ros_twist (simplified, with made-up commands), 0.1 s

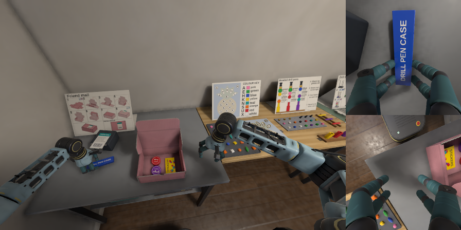R 416 -237 913, 0 9 -100, 38 92 8, 58, tips 19 -37 131, 19 37 131, -19 37 131, -19 -37 131. L 511 391 801, 10 2 -99, -97 -22 -10, 30, tips 19 23 131, 19 -23 131, -19 -23 131, -19 23 131. Base. Camera 137 -12 1445, 75 -11 -66, -15 -99 0

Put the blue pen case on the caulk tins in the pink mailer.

right_twist: {linear: {x: 0.000, y: 0.000, z: 0.000}, angular: {x: 0.00, y: 0.00, z: 0.00}}
right_gripper: {position: 0.058}
right_thumb: {thumb_x: 0.000, thumb_y: 0.000, thumb_z: 0.000}
right_index: {index_x: 0.000, index_y: 0.000, index_z: 0.000}
right_middle: {middle_x: 0.000, middle_y: 0.000, middle_z: 0.000}
right_ring: {ring_x: 0.000, ring_y: 0.000, ring_z: 0.000}
left_twist: {linear: {x: -0.021, y: -0.043, z: 0.218}, angular: {x: 0.00, y: 0.00, z: 0.00}}
left_gripper: {position: 0.015}
left_thumb: {thumb_x: 0.000, thumb_y: 0.000, thumb_z: 0.000}
left_index: {index_x: 0.000, index_y: 0.000, index_z: 0.000}
left_middle: {middle_x: 0.000, middle_y: 0.000, middle_z: 0.000}
left_ring: {ring_x: 0.000, ring_y: 0.000, ring_z: 0.000}
cmd_vel: {linear: {x: 0.000, y: 0.000}, angular: {z: 0.00}}
